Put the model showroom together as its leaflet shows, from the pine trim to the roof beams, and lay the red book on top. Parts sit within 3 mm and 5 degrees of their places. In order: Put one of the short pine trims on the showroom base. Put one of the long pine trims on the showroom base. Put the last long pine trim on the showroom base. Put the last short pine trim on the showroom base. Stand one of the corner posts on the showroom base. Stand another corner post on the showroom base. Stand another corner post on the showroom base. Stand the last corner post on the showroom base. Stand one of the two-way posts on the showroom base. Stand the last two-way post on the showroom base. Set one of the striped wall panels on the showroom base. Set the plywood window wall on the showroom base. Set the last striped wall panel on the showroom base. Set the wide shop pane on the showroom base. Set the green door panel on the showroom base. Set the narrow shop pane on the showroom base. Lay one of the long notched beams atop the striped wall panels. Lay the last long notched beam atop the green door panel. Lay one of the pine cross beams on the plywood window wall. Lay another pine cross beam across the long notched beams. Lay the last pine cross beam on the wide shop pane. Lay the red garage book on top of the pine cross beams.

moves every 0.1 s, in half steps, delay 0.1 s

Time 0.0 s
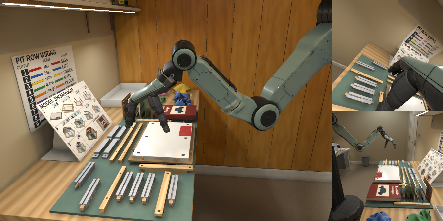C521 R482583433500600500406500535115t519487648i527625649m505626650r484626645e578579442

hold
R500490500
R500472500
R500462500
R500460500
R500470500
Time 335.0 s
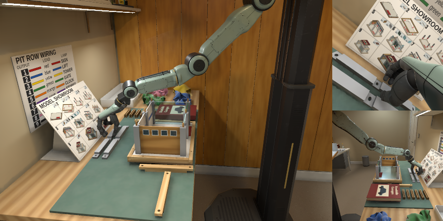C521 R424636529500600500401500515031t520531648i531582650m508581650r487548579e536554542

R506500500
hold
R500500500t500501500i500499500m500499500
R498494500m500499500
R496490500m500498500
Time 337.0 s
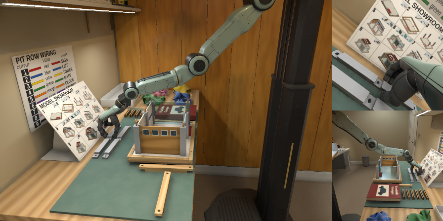C521 R424638529500600500401500514030t519532649i531581650m508581650r487548580e535553542

R500502500
hold
Rt500504500i500497500m500497500
Rt500505500i500496500m500496500
Rt500505500i500496500m500496500
Rt500504500i500496500m500496500
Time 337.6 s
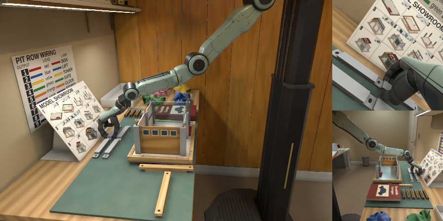C521 R424639529500600500401500514023t519536649i531577650m508577650r487548580e535552542

Rt500499500i500496500m500495500
Rt500504499i499499500m500498500
Rt501515495i499495498m500495497r500500497
Rt503526491i498491496m499491495r500500496
R500494500t503528491i498488496m499488495
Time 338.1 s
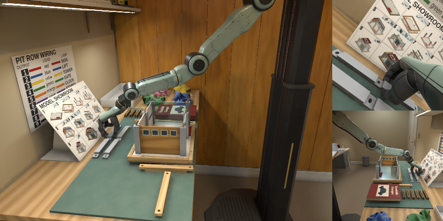C521 R424639529500600500401500514019t519538648i531576649m508576649r487548577e535552542

R500486500t503525491m499488495r500500497
R500474500r500500497
R500464500i499487496r500500497
R500462502r500501497
R500468500r500501497
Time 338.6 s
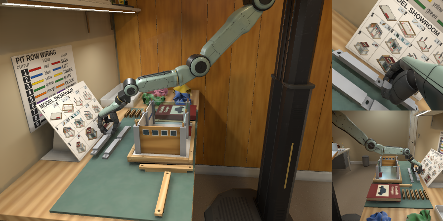C521 R424631529500600500401500515018t520539648i531576650m508576649r487549572e538555543

R500478500
Rr500501497
hold
hold
Rt502524492m500487495r500502498
hold
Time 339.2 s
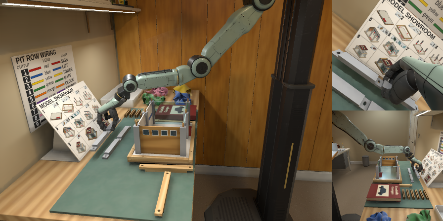C521 R424629529500600500401500514018t520539648i531576650m508576649r486550568e538556543

hold
hold
R510484496
R522470490
R536456485
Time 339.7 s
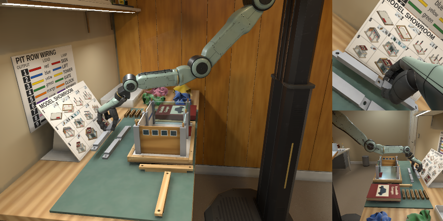C521 R425626528500600500401500515018t519539648i531576650m508576649r486552567e541559543

R546448483500500502500
R552442481
R560440483502498500500
R566440487
R572440486
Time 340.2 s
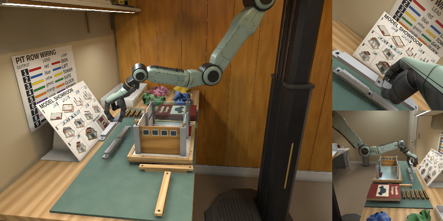C521 R439611524497600501401497514018t519539648i531576650m509576649r486552567e556569542

R576440488498500498500
R580442492
R582446494498498498500
R582450496
R576460500498498498500
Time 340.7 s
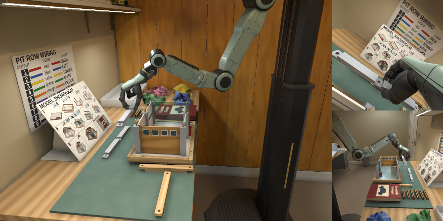C521 R461595521496600499401497513018t519539648i531576650m509576649r486552567e570576544

R562474501
R544490499
R522504500
R508510500
hold
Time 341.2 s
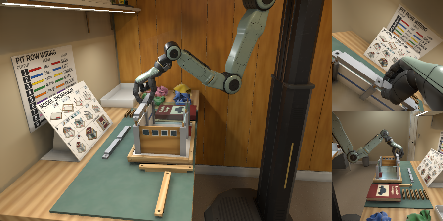C521 R473591522497600499401497513018t519539648i531576650m509576649r486552567e577578545

hold
hold
hold
hold
R500502500498502500500
R500504502
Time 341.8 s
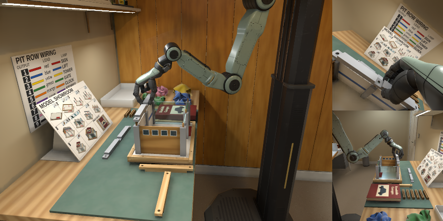C521 R474592521497600498401498513018t519539648i531576650m509576649r486552567e577578545

R500506502498502500500
R500506500
R500506500
R500506500
R500506500
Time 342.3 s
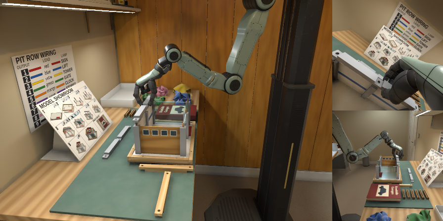C521 R473594522497600497401498514018t519539648i531576650m509576649r486552567e578579545

R500506500
R500504500
R500504500
hold
hold
